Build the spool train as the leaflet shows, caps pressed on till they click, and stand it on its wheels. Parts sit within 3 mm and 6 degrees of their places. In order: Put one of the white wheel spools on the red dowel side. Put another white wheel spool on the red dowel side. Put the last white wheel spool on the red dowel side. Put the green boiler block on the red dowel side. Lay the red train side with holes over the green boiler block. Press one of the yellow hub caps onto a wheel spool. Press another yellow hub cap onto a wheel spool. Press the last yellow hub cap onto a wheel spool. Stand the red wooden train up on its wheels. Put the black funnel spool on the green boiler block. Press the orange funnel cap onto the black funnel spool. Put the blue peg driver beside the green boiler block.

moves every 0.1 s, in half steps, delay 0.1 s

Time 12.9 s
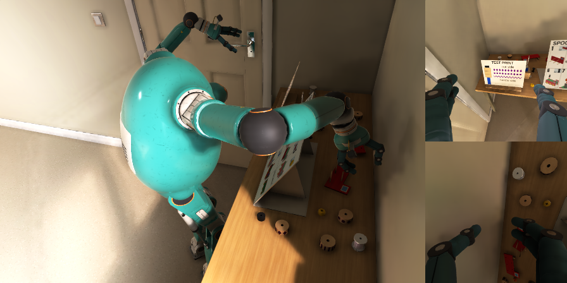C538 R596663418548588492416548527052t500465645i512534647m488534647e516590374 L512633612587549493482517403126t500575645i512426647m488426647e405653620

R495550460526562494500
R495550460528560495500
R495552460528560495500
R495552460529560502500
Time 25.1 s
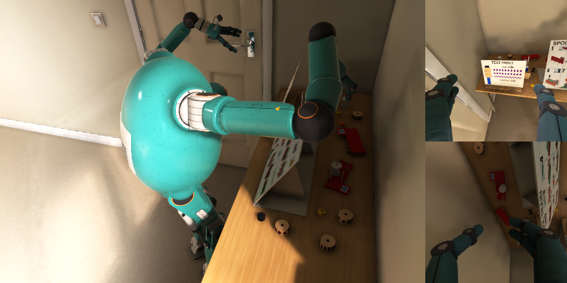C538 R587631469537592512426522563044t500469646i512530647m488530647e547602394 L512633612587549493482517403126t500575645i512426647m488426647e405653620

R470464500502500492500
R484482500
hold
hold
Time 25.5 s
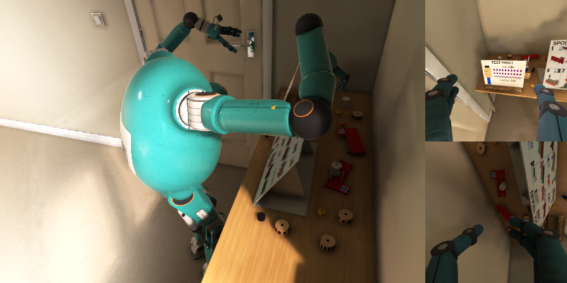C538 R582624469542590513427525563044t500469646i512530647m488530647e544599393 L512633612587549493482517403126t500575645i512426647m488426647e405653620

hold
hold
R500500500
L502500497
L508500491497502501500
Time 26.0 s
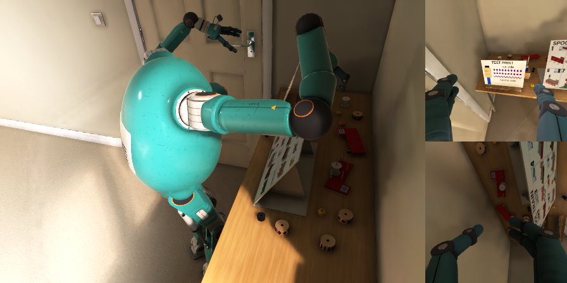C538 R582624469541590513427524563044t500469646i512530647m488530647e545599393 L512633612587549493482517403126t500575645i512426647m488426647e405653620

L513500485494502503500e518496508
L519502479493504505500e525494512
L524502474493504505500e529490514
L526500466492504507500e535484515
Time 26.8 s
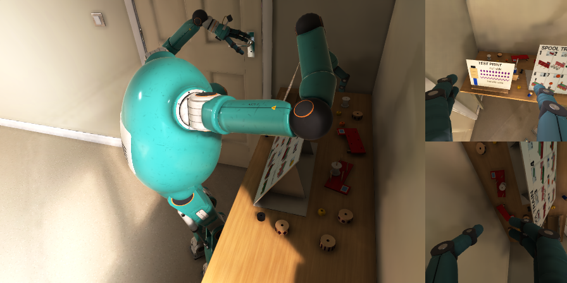C538 R582624469541590513427524563044t500469646i512530647m488530647e545599393 L521634599581556482477503403126t500575645i512426647m488426647e416648625

L527500456490502517500e550460517
L523504458492498518500e549458514
L520506461494494519500e546454512
L518502464494492519500e544446511
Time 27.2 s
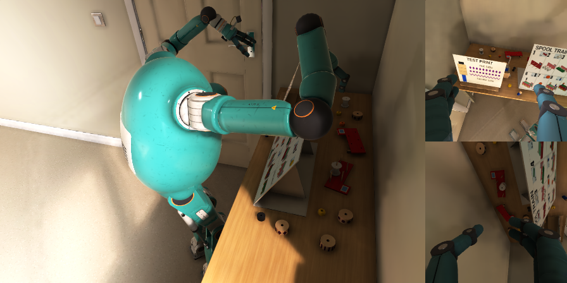C538 R582624469541590513427524563044t500469646i512530647m488530647e545599393 L527635590573565479477494403126t500575645i512426647m488426647e427640628

L515504469495490520500e541442509
L512504479497486521500e536442506
L508500486498482520500e530438503
L504502493498480520500e525438500
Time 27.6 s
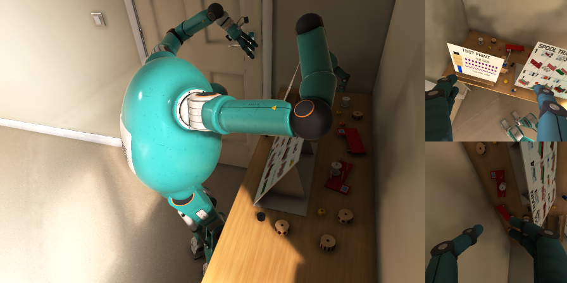C538 R582624469542590513427525563044t500469646i512530647m488530647e545599393 L529635584564575483488488401126t500575645i512426647m488426647e436628630

L502502501499476518500e519440499
L500494509502472517500e513436498
L494496515503470515500e507440495
L492494518502470513500e501444494
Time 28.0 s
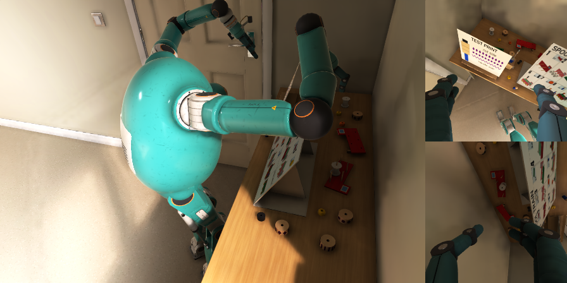C538 R582624469541590513427524563044t500469646i512530647m488530647e545599393 L529635585556583495509488401126t500575645i512426647m488426647e440615630

L492492523501468510500e499450493
L490490526500468509500e495454493
L489488528501468507500e491452491
L486490529502470505500e489460491
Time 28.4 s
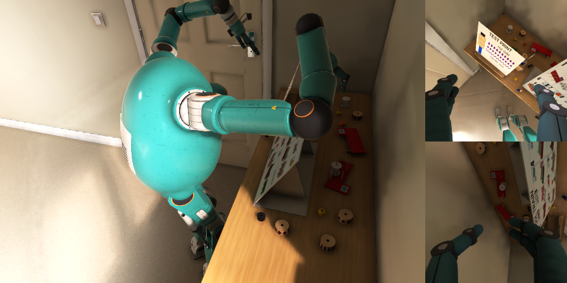C538 R582624469541590513427524563044t500469646i512530647m488530647e545599393 L527633591549587507533490406126t500575645i512426647m488426647e440603628

L487488527501470503500e488468493
L486490524499472502500e488472493
L487488523499476502500e488474493
L488490521499480502500e490480494
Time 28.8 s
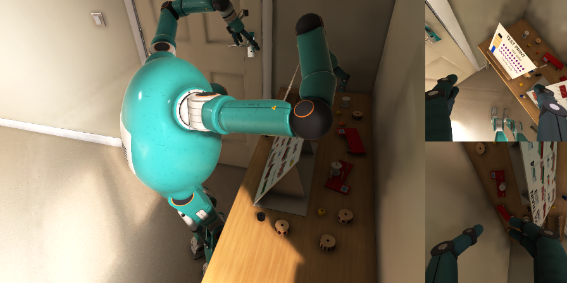C538 R582624469541590513427524563044t500469646i512530647m488530647e545599393 L524631597544588517552490415126t500575645i512426647m488426647e437596627

L490492517499482502500e493486496
L490494513500486500500e494486494
L494496510500490500500e493488496
L496496507500494500500
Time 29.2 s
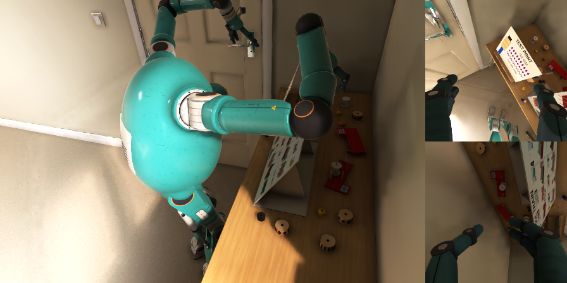C538 R582624469541590513427524563044t500469646i512530647m488530647e545599393 L522629600541588522563490423126t500575645i512426647m488426647e435592626

L498500503500496500500
hold
hold
hold
B500500498
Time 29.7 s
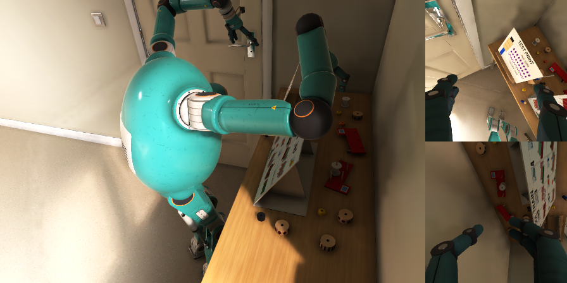C538 R582624469541590513427524563044t500469646i512530647m488530647e545599393 L521629601541588523565490424126t500575645i512426647m488426647e435591625

B500501491
B501502483
B501503474
B501504465
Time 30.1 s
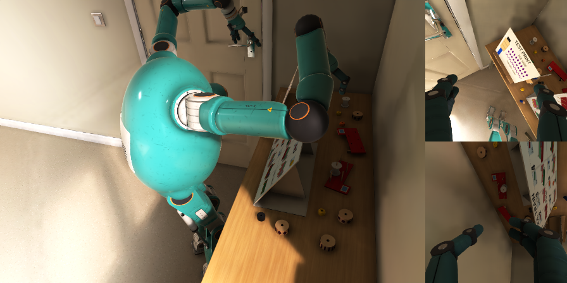C538 R581624465542590512429524566044t500469646i512530647m488530647e542599391 L525629599542588522562490422126t500575645i512426647m488426647e438591626

B502505457
B502506450
B502507444
B503507437
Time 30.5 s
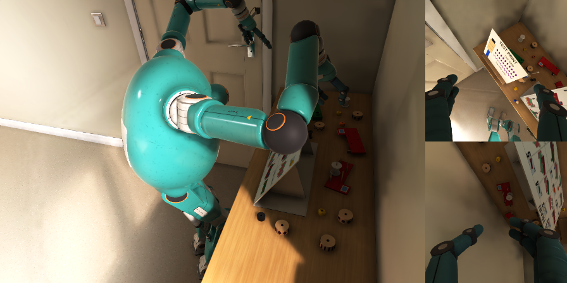C538 R576624450543590506438524575044t500469646i512530647m488530647e529599383 L539629590544588516551490414126t500575645i512426647m488426647e455591629

B503508431
B503508428
B503509424
B504509420
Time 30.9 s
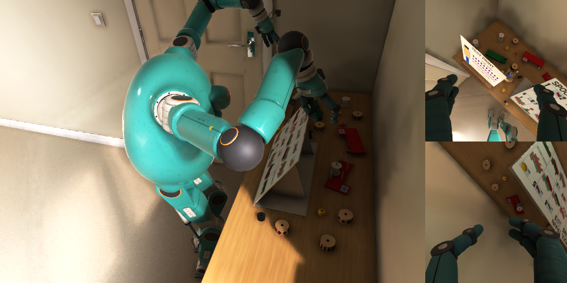C538 R564624428543590497455524586044t500469646i512530647m488530647e505599373 L557629573546588506532490406126t500575645i512426647m488426647e482591629

B504510418
B504510417
B504509419
R500500500498502500500 B504509418
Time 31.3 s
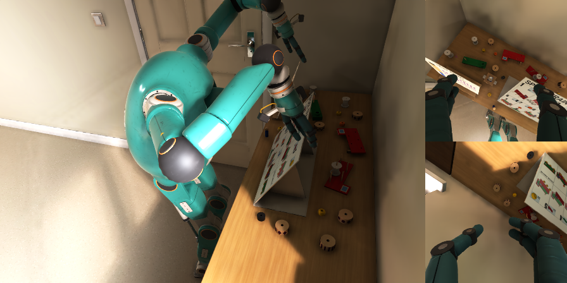C538 R545624407541590486478524594044t500469646i512530647m488530647e474599367 L574629549547588495508490401126t500575645i512426647m488426647e515591621

B503509421
R500500500500500500500 B503509424
B503508427
B503508431
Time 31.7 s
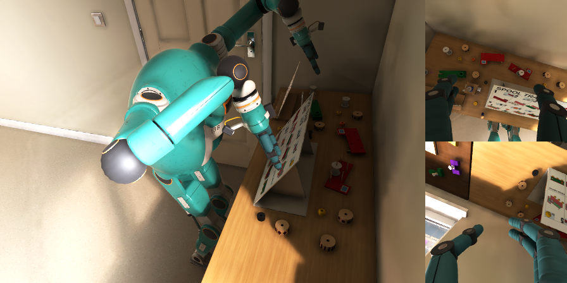C538 R522624391537590476502525597044t500469646i512530647m488530647e444599369 L584629522544588484484490402126t500575645i512426647m488426647e544591606

B503507438
B503507444
B502506450
B501505458
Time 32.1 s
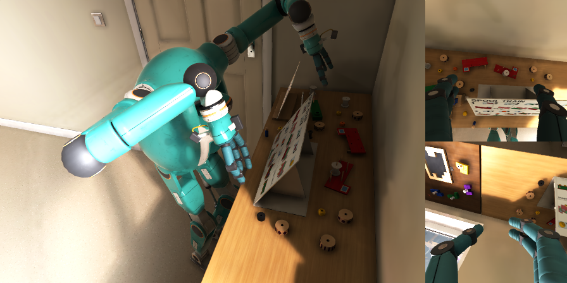C538 R503624382532590470519525595044t500469646i512530647m488530647e420599376 L588629500540588476466490406126t500575645i512426647m488426647e564591589

B501504465
B501503474
B501502483
B501501491
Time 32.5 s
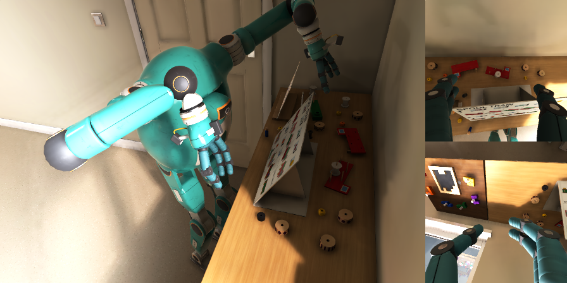C538 R492624380529590467528525593044t500469646i512530647m488530647e408599382 L587629489538588472457490410126t500575645i512426647m488426647e574591578

hold
hold
L502502503t500499500i500501500m500501500
L510514517501500502500t500491500i500509500m500509500
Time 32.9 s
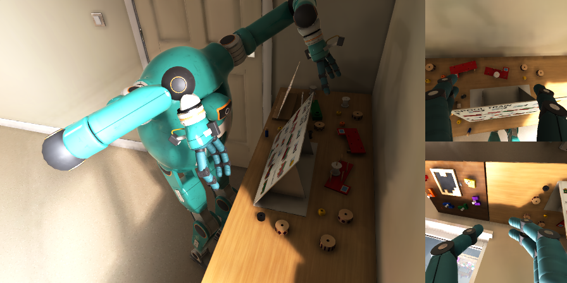C538 R491624379528590467529525592044t500469646i512530647m488530647e406599383 L588629488538588472456490411126t500575645i512426647m488426647e575591577

L522528536502500503500t500488500i500512500m500512500
L532542556504496502500t500489500i500511500m500511500
L540554573506494501500t500492500i500511500m500511500
L542558579508492497500t500493500i500511500m500511500
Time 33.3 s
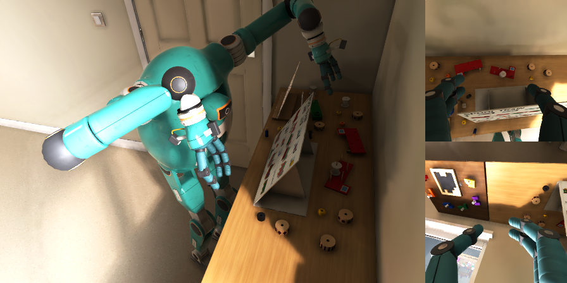C538 R491624379529590467529525592044t500469646i512530647m488530647e406599383 L593636497537589475458492410107t500563646i512439647m488439647e572593584

L545560579510490493500t500494500i500511500m500511500
L544560577510488493500t500494500i500511500m500511500
L544558577508488494500t500494500i500511500m500511500
L545558579506488495500t500493500i500511500m500511500
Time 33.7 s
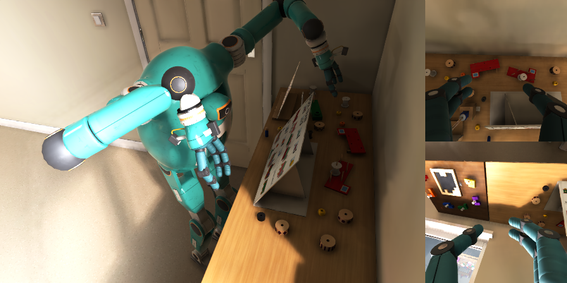C538 R491624379529590467529525592044t500469646i512530647m488530647e406599383 L603649514542589483465499406086t500555646i512452647m488452647e565594596

L544558577506488495500t500492500i500511500m500511500
L544560577506488495500t500491500i500505500m500505500
L545560579506488498500t500491500i500505500m500505500
L545560579506488498500t500491500i500504500m500504500
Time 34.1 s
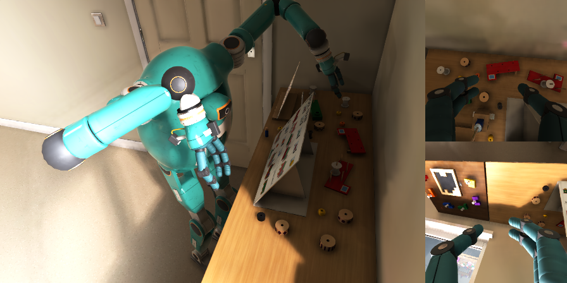C538 R491624379529590467529525592044t500469646i512530647m488530647e406599383 L613662532546588491473505404066t500545646i512462647m488462647e558594603

L545560579505490496500t500491500
L545560579503490498500t500494499i500507499m500507499
L545558579503488498500t500498500i500501500m500501500
L544558577505488496500t500499500
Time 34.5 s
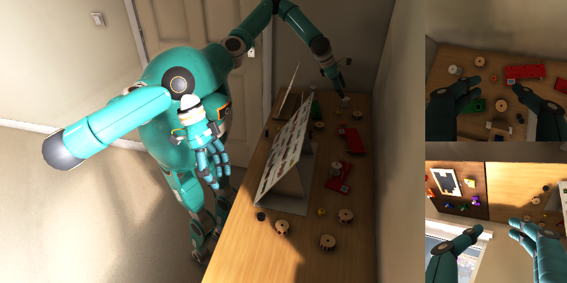C538 R491624379529590467529525592044t500469646i512530647m488530647e406599383 L623675549548588498481508402051t500536646i512468647m488468647e555593605

L544560577506490498500t500499500
L544560577504490505500
L545558579502490513500
L544554575501490527500
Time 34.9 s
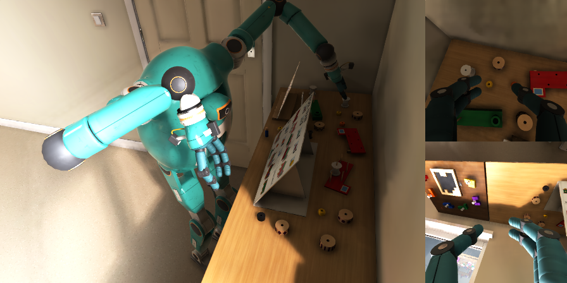C538 R491624379529590467529525592044t500469646i512530647m488530647e406599383 L632688567546589505489511401052t500535646i512467647m488467647e557595604

L544548567500492540500
L539542558499494541500
L534538552498494537500e555546450
L532536549498494534500
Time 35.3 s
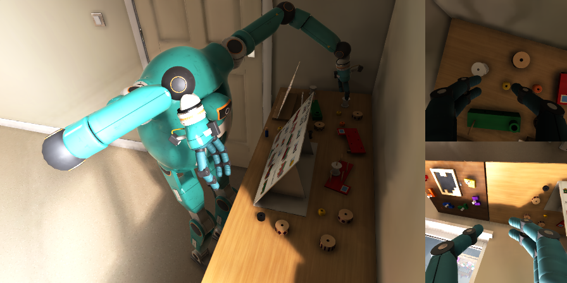C538 R491624379528590467529525592044t500469646i512530647m488530647e406599383 L640699581520598506492508401052t500535646i512467647m488467647e566603598

L530528540499496528500
L523528540500496520500
L517520530502498509500
L512512519502498503500
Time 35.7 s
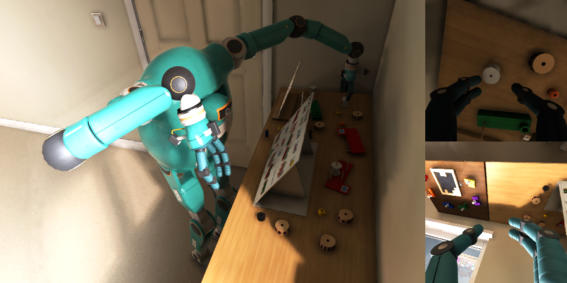C538 R491624379528590467529525592044t500469646i512530647m488530647e406599383 L645705589501600505494505400052t500535646i512467647m488467647e576615587

L506506508
L502502503500500500500
L502500503
hold
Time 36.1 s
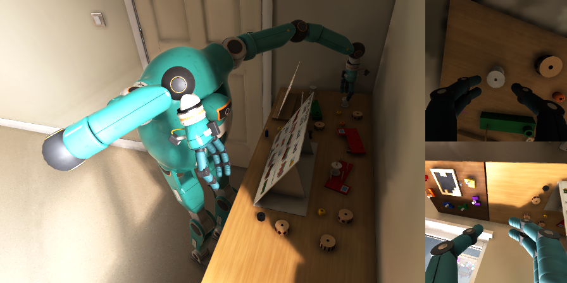C538 R491624379528590467529525592044t500469646i512530647m488530647e406599383 L646706591500600506494506400052t500535646i512467647m488467647e577619584

hold
hold
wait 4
L502520499t500495500i500505500m500505500
L504542499
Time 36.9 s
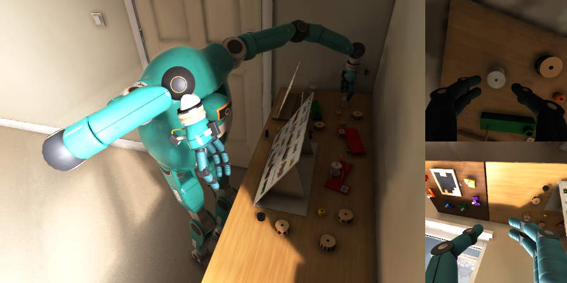C538 R491624379528590467529525592044t500469646i512530647m488530647e406599383 L646707591501600506494506400051t500535646i512467647m488467647e577619584

L504550499t500495500i500505500m500505500
L504542499t500495500i500506500m500506500
L502526499t500495500i500506500m500506500
Lt500494500i500506500m500506500
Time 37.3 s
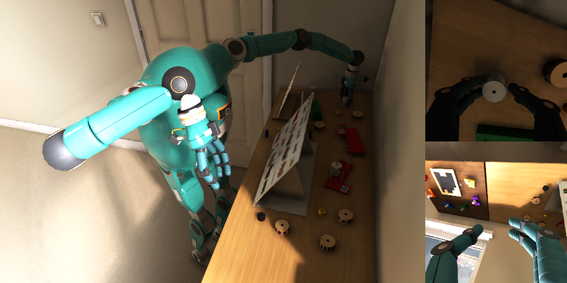C538 R491624379528590467529525592044t500469646i512530647m488530647e406599383 L647716591500600506494506400038t500529646i512473647m488473647e579627581

Lt500495500i500506500m500506500
Lt500495500i500506500m500506500
Lt500495500i500506500m500506500
Lt500495500i500506500m500506500
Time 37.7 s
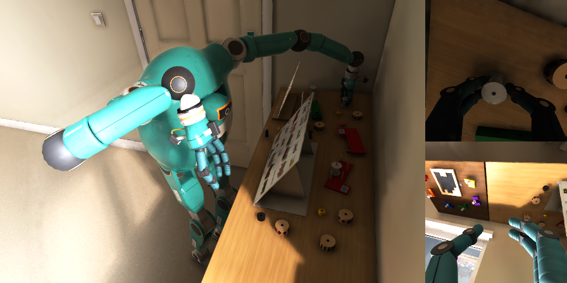C538 R491624379528590467529525592044t500469646i512530647m488530647e406599383 L647717591500600506494506400025t500522646i512480647m488480647e579628580

Lt500495500i500506500m500506500
Lt500499500i500503500m500506500
Lt500494498i500505498m500505498
Lt500487495i500509496m500508496
Lt500482492i500513494m500512494
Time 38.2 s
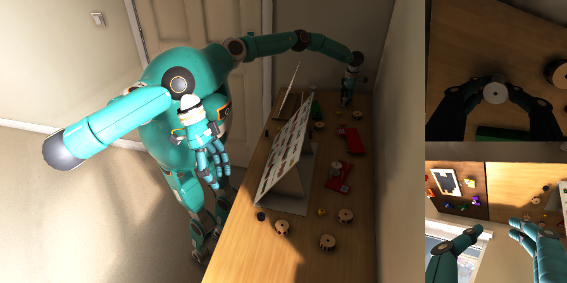C538 R491624379528590467529525592044t500469646i512530647m488530647e406599383 L647717591500600506494506400018t500520646i512484647m488485647e579628580

Li500512495
Lt500483493i500513495m500512495
hold
hold
L500476497
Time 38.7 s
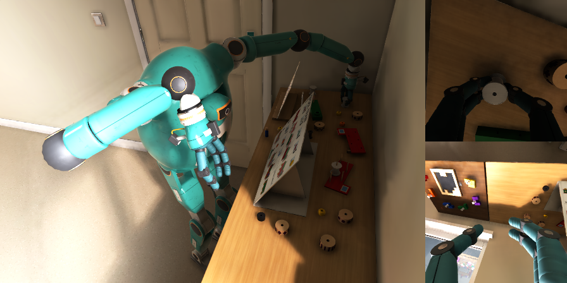C538 R491624379528590467529525592044t500469646i512530647m488530647e406599383 L647717591500600506494506400016t500518645i512485646m488485646e579628580

L500452490500498497500
L499450473502496486500
L498460454503496478500
L498466444502496473500
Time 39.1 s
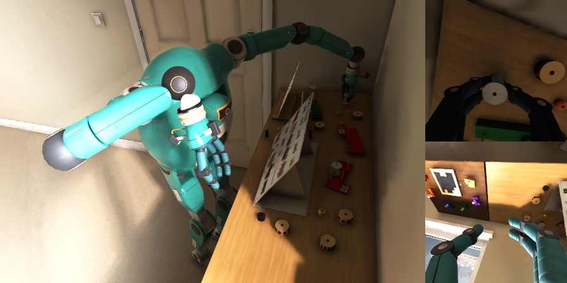C538 R491624379528590467529525592044t500469646i512530647m488530647e406599383 L647709588505600507496507400016t500518645i512485646m488485646e577619585

L496472438500496467500
L494478432497494460500
L493480425493494455500
L492480410489494458500
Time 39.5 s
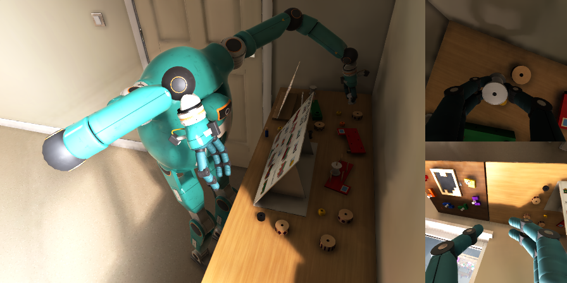C538 R491624379528590467529525592044t500469646i512530647m488530647e407599383 L647703575529595508502508400016t500518645i512485646m488485646e571607592

L491482399485494466500
L490482394481492479500
L489484396481490492500
L487484397482490499500
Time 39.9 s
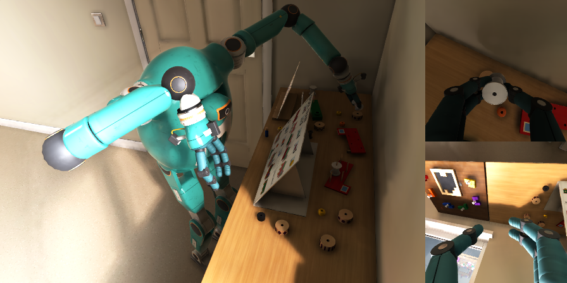C538 R491624379528590467529525592044t500469646i512530647m488530647e407599383 L646699554551586501507497400016t500518645i512485646m488485646e570605593

L481488396481492502500e523504465
L477490400482492503500
L472488401482490503500
L465490401484490505500
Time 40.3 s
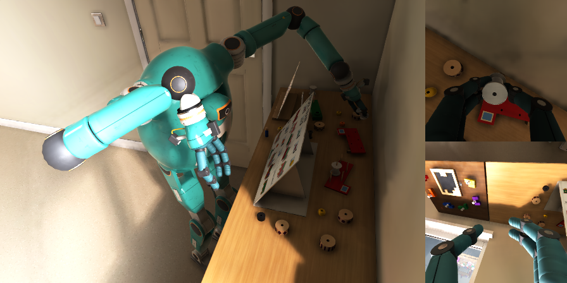C538 R491624379528590467529525592044t500469646i512530647m488530647e406599383 L642696532551585492514483402016t500518645i512485646m488485646e575606587

L460492405482492506500
L456494405482492506500
L451496409482490506500
L445496411483490508500e517508460
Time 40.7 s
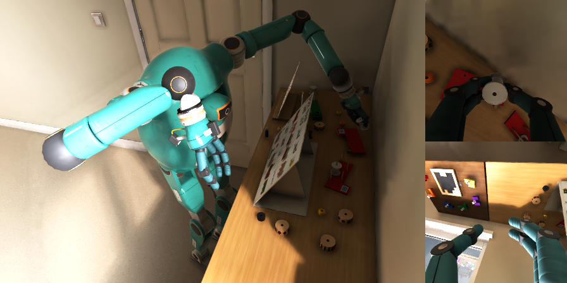C538 R491624379528590467529525592044t500469646i512530647m488530647e406599383 L634694511549586485521471407016t500518645i512485646m488485646e579609579

L440498415484492509500e516506458
L438496414484492509500e516510455
L433502418487492512500e515514451
L434500420494492522500
